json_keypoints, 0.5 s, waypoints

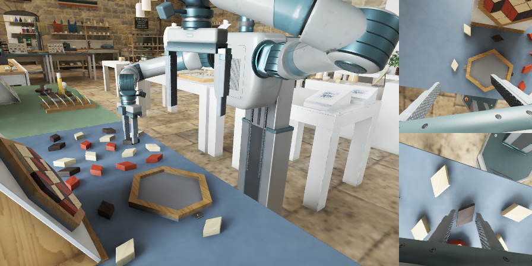R 489 -237 23, 0 0 -100, -27 96 0, 52. L 507 381 316, 0 -1 -100, 40 -92 1, 128. Base. Camera 807 902 458, -49 -81 -33, -86 51 2
{"right": {"points": [488.6, -236.7, 143.4, 498.5, -271.5, 23.5, 479.1, -202.5, 23.3]}, "left": {"points": [506.9, 381.5, 435.6, 536.4, 312.9, 316.0, 477.2, 448.5, 315.2]}, "base": [0.0, 0.0, 0.000]}

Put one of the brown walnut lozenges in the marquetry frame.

{"right": {"points": [488.9, -233.2, 166.0, 496.2, -259.9, 46.0, 481.5, -207.2, 45.9]}, "left": {"points": [507.1, 381.6, 435.5, 536.6, 312.9, 315.9, 477.3, 448.6, 315.1]}}
